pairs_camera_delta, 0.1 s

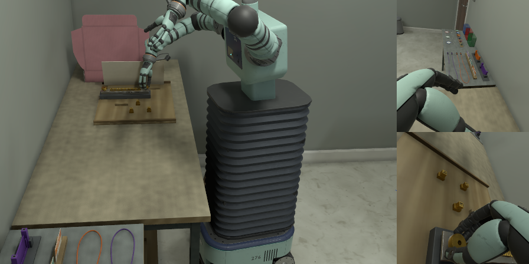R -248 -219 2145, -3 89 46, -44 40 -80, 20, tips 13 22 105, 18 54 106, 3 55 105. L -161 -308 1462, -79 56 25, -23 -65 72, 81, tips 13 10 103, 18 -89 104, 3 -89 105. Base. Camera 860, 2 -89 -46

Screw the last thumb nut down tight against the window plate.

R: position x=-1 y=+1 z=+2 rotation rx=-0.1 ry=+4.5 rz=+2.2 grip=-15 thumb thumb_x=+0 thumb_y=+8 thumb_z=-2 index index_x=+0 index_y=-5 index_z=-2 middle middle_x=+0 middle_y=+0 middle_z=+0 | L: position x=+0 y=+0 z=+0 | base forward=+0 left=+0 turn_left=+0.0
